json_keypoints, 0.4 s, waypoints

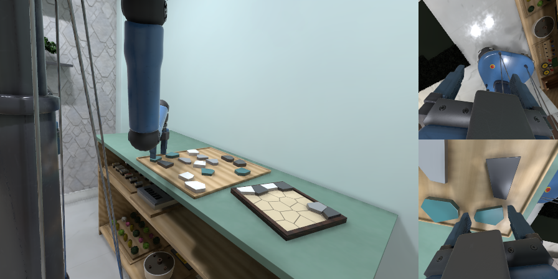R 448 -216 803, 0 -1 -100, -91 42 0, 77. L 321 225 817, 0 0 -100, 0 -100 0, 94. Base. Camera -563 -367 1133, 97 -8 -23, -6 -99 11
{"right": {"points": [448.6, -214.7, 922.6, 492.3, -235.7, 802.7, 404.6, -195.4, 802.5]}, "left": {"points": [321.6, 225.3, 937.0, 321.5, 168.4, 817.0, 321.5, 282.4, 817.0]}, "base": [0.0, 0.0, 0.000]}

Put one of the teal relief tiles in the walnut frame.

{"right": {"points": [454.2, -207.5, 919.3, 498.0, -228.5, 799.4, 411.0, -186.7, 799.2]}, "left": {"points": [321.3, 225.1, 937.2, 321.2, 168.0, 817.2, 321.2, 282.0, 817.2]}, "base": [0.1, 0.1, 0.000]}
